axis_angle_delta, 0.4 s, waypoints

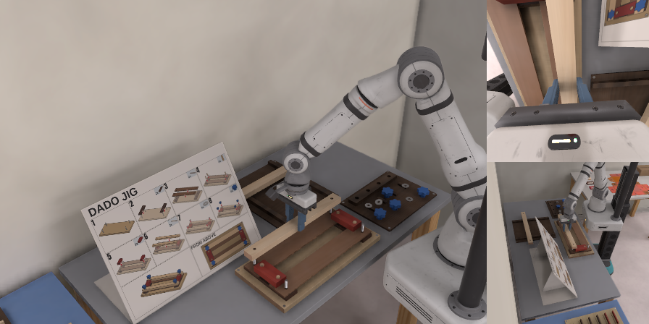R 365 350 939, 0 0 -100, 98 21 0, 32. Base. Camera -594 1032 1922, 73 -40 -55, -50 -87 -4

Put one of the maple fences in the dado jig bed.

position: 0.1 0.1 -0.5; gripper: 0.0
base: 0.0 0.0 0.0
